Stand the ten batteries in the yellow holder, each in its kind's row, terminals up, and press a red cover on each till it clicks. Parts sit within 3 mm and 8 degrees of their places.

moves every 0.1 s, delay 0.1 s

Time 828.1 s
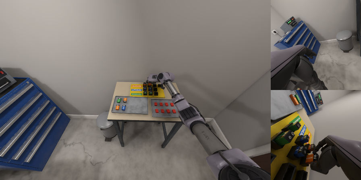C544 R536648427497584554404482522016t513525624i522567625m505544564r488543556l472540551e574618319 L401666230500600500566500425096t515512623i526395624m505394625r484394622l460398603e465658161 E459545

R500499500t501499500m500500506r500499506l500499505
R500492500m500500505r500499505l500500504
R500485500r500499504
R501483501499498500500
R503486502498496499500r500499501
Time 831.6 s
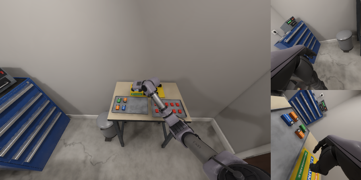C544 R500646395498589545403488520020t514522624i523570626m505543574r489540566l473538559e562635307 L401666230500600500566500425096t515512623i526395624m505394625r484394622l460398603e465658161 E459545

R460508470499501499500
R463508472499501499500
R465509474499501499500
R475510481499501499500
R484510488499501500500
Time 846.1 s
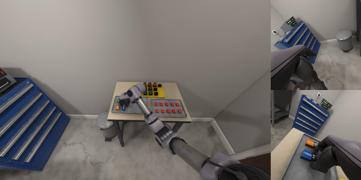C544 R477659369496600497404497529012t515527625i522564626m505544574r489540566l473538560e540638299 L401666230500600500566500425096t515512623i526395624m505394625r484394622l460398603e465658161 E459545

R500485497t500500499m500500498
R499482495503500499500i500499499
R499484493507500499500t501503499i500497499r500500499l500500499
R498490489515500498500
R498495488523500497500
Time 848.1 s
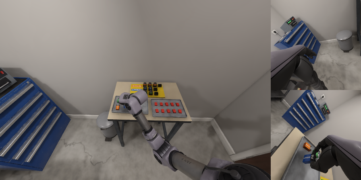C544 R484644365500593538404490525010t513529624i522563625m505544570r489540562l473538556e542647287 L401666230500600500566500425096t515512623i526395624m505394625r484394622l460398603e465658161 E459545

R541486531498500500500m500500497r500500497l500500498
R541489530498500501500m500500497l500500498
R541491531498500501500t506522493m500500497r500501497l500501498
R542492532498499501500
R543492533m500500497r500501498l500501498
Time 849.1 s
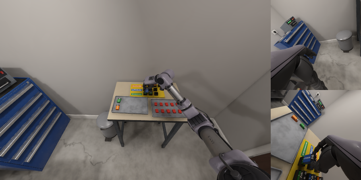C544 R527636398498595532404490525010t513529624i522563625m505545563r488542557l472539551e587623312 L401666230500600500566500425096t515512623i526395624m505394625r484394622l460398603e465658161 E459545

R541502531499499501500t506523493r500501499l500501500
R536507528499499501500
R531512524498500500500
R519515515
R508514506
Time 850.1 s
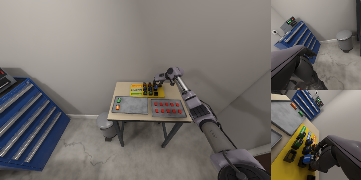C544 R548643414497596529404489525010t514529624i522563625m505545563r488543556l472540551e587613318 L401666230500600500566500425096t515512623i526395624m505394625r484394622l460398603e465658161 E459545

hold
R500502502501499499500
R500505504
R500506506501499499500
R500506506
R500504501506500499500
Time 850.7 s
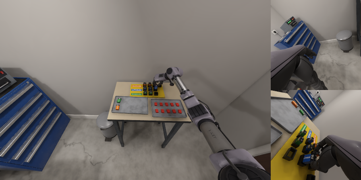C544 R548645416497595530403490523010t514529624i522563625m505545563r488543556l472540551e585613319 L401666230500600500566500425096t515512623i526395624m505394625r484394622l460398603e465658161 E459545

R500503495511500499500
R501504490514500500500
R500505491513500500500
R499506493508500500500
R500506497t506523492
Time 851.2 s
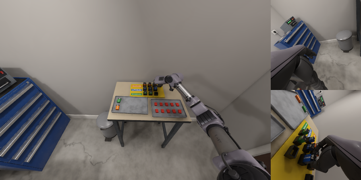C544 R548646414499587548403487521010t514529624i522563625m505545563r488543556l472540551e597617312 L401666230500600500566500425096t515512623i526395624m505394625r484394622l460398603e464658161 E459545

R501506499
hold
hold
Rt506517495i499482494
Rt502506499i499494499
Rt500499500i500501500
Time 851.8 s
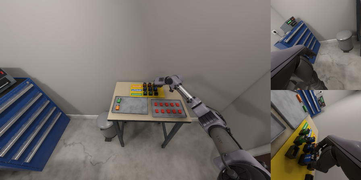C544 R548647413498587550403486521009t513530624i522563626m505545563r488543556l472540551e599617310 L401666230500600500566500425096t515512623i526395624m505394625r484394622l460398603e465658161 E459545

hold
R500504499t500499500
Rt500499500i500500499
Rt500497500i500502500
Rt501494500i500505500m500499503r500499503l500499502
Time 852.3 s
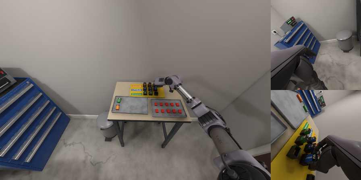C544 R548648413499587549403486521013t513527624i522566626m505545563r488543556l472540551e599617310 L401666230500600500566500425096t515512623i526395624m505394625r484394622l460398603e465658161 E459545

Rt502495500m500499507r500499505l500499504
Rm500498507r500499505l500499504
R500499500t501500500m500500506r500499506l500499505
R500493500m500500505r500499505
R501486500499500500500r500499504l500499503
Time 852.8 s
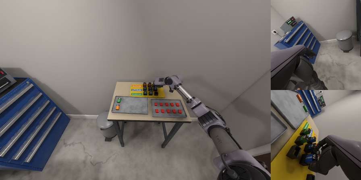C544 R548647413499587549403487521019t515522624i523571626m505543571r489541563l473539557e599617311 L401666230500600500566500425096t515512623i526395624m505394625r484394622l460398603e465658161 E459545

R502484502496499501500l500499502
R503486503493497501500r500499501
R507491502492496502500
R512496502491496502500
R515499501492497501500
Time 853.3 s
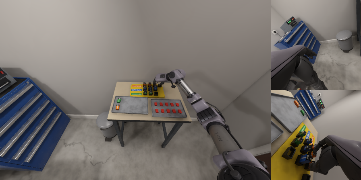C544 R550641413495591541403486519019t515523624i523571626m505543574r489540566l473538559e596613314 L401666230500600500566500425096t515512623i526395624m505394625r484394622l460398603e465658161 E459545

R512500501493498501500
R507502500
R502506500
R501520498
R500531497
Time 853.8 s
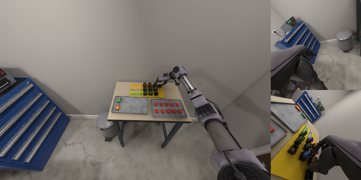C544 R555642414492594532402486517019t515523624i523571626m505543574r489540566l473538559e593610318 L401666230500600500566500425096t515512623i526395624m505394625r484394622l460398603e465658161 E459545

R500527497
R499519496
hold
hold
Ri500503502
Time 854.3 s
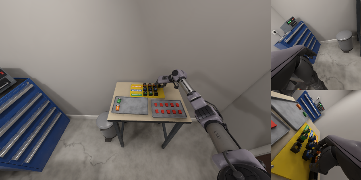C544 R554648413491594533403484517018t515523624i522569624m505543574r489540566l473538559e594612316 L401666230500600500566500425096t515512623i526395624m505394625r484394622l460398603e465658160 E459545

hold
R501513496i500503502
R501506497i500504502
R500498498
R493492497498500498500
R484487496497501499500
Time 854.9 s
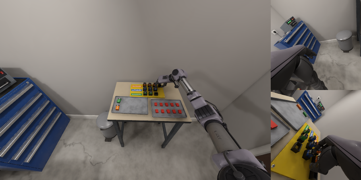C544 R555647413492594532403485517020t515523624i523572626m505543574r489540566l473538559e593611317 L401666230500600500566500425096t515512623i526395624m505394625r484394622l460398603e465658161 E459545

R472488494496502499500i500499499
R462493490495502499500i500498499
R455498487495502500500
R452500486495503500500
R451501486494503500500
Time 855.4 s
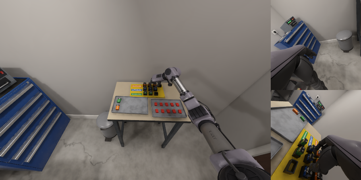C544 R538643409493597525403488521019t515523624i523571626m505543574r489540566l473538559e584615318 L401666230500600500566500425096t515512623i526395624m505394625r484394622l460398603e465658161 E459545

R452502487495502500500
R452503487495502500500
R451505486495502500500
R451505486495502500500
R452505486495502499500
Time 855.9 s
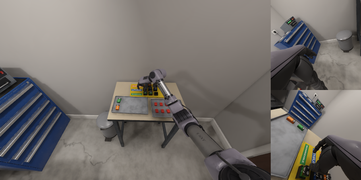C544 R512644401494599515404490526019t515523624i523571626m505543574r489540566l473538559e564622317 L401666230500600500566500425096t515512623i526395624m505394625r484394622l460398603e465658161 E459545

R451505486495503499500
R452506486495503500500
R452506486495502500500
R453507486495502500500
R455508487495502500500
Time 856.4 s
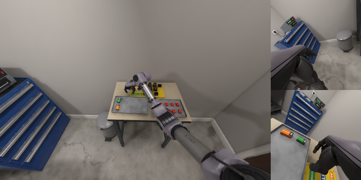C544 R485647393496600506405494532019t515523624i523571626m505543574r489540566l473538559e541623314 L401666230500600500566500425096t515512623i526395624m505394625r484394622l460398603e465658161 E459545

R459509489495502500500
R469509492496502500500
R481509495497502500500
R492506497
R498502499
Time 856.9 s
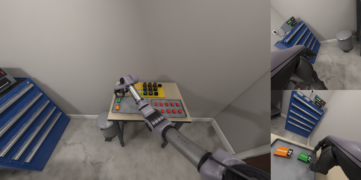C544 R467652387496600497407497536019t515523624i523571626m505543574r489540566l473538559e526618311 L401666230500600500566500425096t515512623i526395624m505394625r484394622l460398603e465658161 E459545

hold
hold
R501505500
R501511500500501500500
R501514500
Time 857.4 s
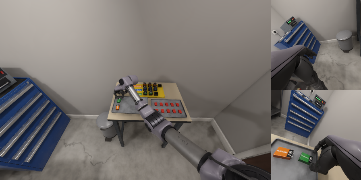C544 R466654387496600497407497536019t515523624i523571626m505543574r489540566l473538559e526618310 L401666230500600500566500425096t515512623i526395624m505394625r484394622l460398603e465658161 E459545

R500513500
R500509500
R500505500t500501500i500498500
Rt500505500i499495500
Ri499495500
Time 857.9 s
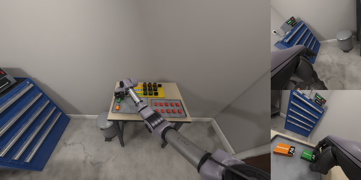C544 R466659387496600497407497537018t515523624i522570626m505543574r489540566l473538559e526620310 L401666230500600500566500425096t515512623i526395624m505394625r484394622l460398603e465658161 E459545

Rt500504500i499494500
Rt500504500i499494500
Rt500501500i500498500
R500499500i500499499m500500499
R500493499r500500499l500500499
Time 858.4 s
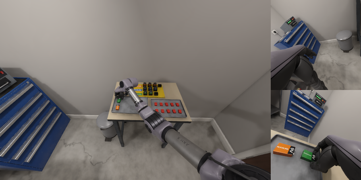C544 R466659387496600497407497537012t515527625i522565626m505543574r489540566l473538559e526620310 L401666230500600500566500425096t515512623i526395624m505394625r484394622l460398603e465658161 E459545

R500485497501500500500
R499482495503500499500m500500499
R498484492507500498500
R497489490515500497500
R497495488522500495500
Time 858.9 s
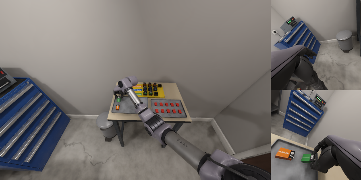C544 R466651385498600506407496537012t515527625i522565626m505543572r489540565l473538558e526623307 L401666230500600500566500425096t515512623i526395624m505394625r484394622l460398603e465658161 E459545

R498500488526500495500
R498502489526500495500
R498504491519500496500
R498505492509500498500
R499503494496500500500
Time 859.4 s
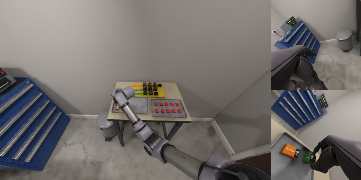C544 R465651380505589546406489533012t515527625i522565625m505543572r489540565l473538558e523639288 L401666230500600500566500425096t515512623i526395624m505394625r484394622l460398603e465658161 E459545

R499501495487500502500
R500500498490500502500
R500500499
R500501499499500500500
R500500499
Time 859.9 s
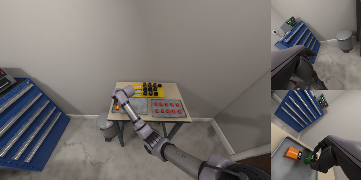C544 R464652378503594534407491535012t514527625i522565625m505543572r489540565l473538558e524637291 L401666230500600500566500425096t515512623i526395624m505394625r484394622l460398603e465658161 E459545

R501498500t501503499i500497500
R503492501t501510497i499491497m500500499r500501498l500500499
R509485503499499500500t502518494i498483494m500500497r500500497l500500497
R521481506498499501500t502522493i498479492r500500497
R533480510498498501500t503522493m500500497r500500497
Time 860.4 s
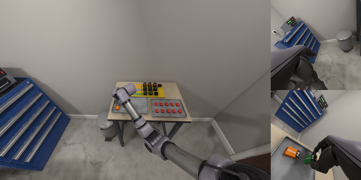C544 R467647379503594533406491534009t514529624i522564625m505543570r489540563l473538556e525636293 L401666230500600500566500425096t515512623i526395624m505394625r484394622l460398603e465658161 E459545

R543483512498498500500t504521493i498479492m500500497r500500497l500500498
R547487512498498500500t506521493m500500497l500500498
R549489512498498501500m500500497r500501497l500501498
R548490513498499501500
R550492513498499501500m500500497r500501498l500501498
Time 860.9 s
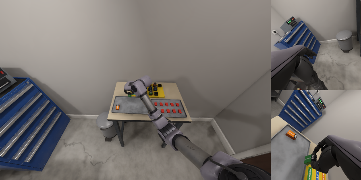C544 R494639386501595530405491531009t513529624i522563625m505543566r488541558l473538553e551635306 L401666230500600500566500425096t515512623i526395624m505394625r484394622l460398603e464658161 E459545

R550493513498498501500
R550494513498498500500m500501498r500501499l500501498
R550494513498498500500
R549496513498498501500
R549497513498499501500
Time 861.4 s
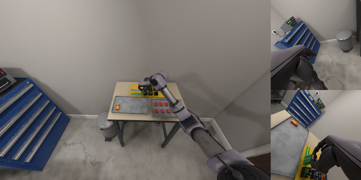C544 R518636392499596527404491528009t513529624i522563625m505544563r488542556l472539551e577628311 L401666230500600500566500425096t515512623i526395624m505394625r484394622l460398603e464658161 E459545

R549499513498499501500
R548502513498498501500
R543508511498498501500
R536513509498499501500
R522515506498499500500
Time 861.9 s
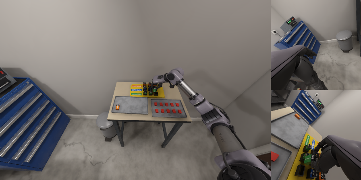C544 R544638398497597523404491526009t513529624i522563625m505544563r488542556l472540551e601612312 L401666230500600500566500425096t515512623i526395624m505394625r484394622l460398603e464658161 E459545

R510514503
R502509500
hold
R500500500
hold
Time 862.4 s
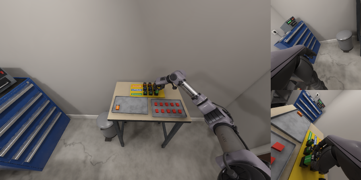C544 R548643399497598522404491525009t513529624i522563625m505544563r488542556l472540551e604611311 L401666230500600500566500425096t515512623i526395624m505394625r484394622l460398603e465658161 E459545

Rt506521493m500501500r500501499l500501500
hold
hold
R499500500
hold
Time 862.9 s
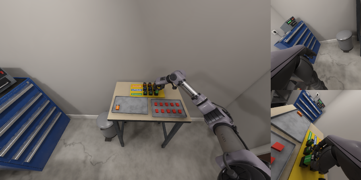C544 R548643399497597522404491525010t514529624i522563625m505545563r488543556l472540551e604611311 L401666230500600500566500425096t515512623i526395624m505394625r484394622l460398603e465658161 E459545

hold
hold
R501502503498499501500
R501505506497498502500
R500506507498498501500
R500507506500499500500
